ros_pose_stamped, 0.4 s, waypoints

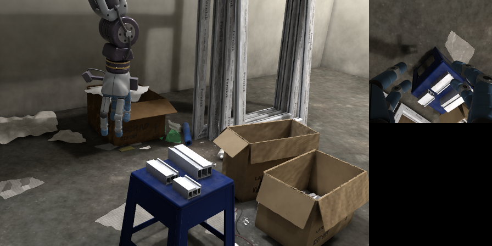R 861 70 478, 1 7 -100, 68 73 6, 78, tips 18 -49 147, 18 45 147, -18 45 147, -18 -45 147. Camera 406 -726 854, 61 70 -37, 77 -64 7
pose: {position: {x: 0.8610, y: 0.0701, z: 0.4780}, orientation: {x: -0.366, y: -0.930, z: -0.033, w: 0.009}}
gripper: {position: 0.0778}
thumb: {thumb_x: 0.0184, thumb_y: -0.0488, thumb_z: 0.1470}
index: {index_x: 0.0184, index_y: 0.0450, index_z: 0.1470}
middle: {middle_x: -0.0184, middle_y: 0.0450, middle_z: 0.1470}
ring: {ring_x: -0.0184, ring_y: -0.0450, ring_z: 0.1470}

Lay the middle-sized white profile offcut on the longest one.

pose: {position: {x: 0.9322, y: 0.0495, z: 0.4052}, orientation: {x: -0.563, y: -0.825, z: -0.058, w: -0.004}}
gripper: {position: 0.0727}
thumb: {thumb_x: 0.0184, thumb_y: -0.0459, thumb_z: 0.1470}
index: {index_x: 0.0184, index_y: 0.0429, index_z: 0.1470}
middle: {middle_x: -0.0184, middle_y: 0.0429, middle_z: 0.1470}
ring: {ring_x: -0.0184, ring_y: -0.0429, ring_z: 0.1470}
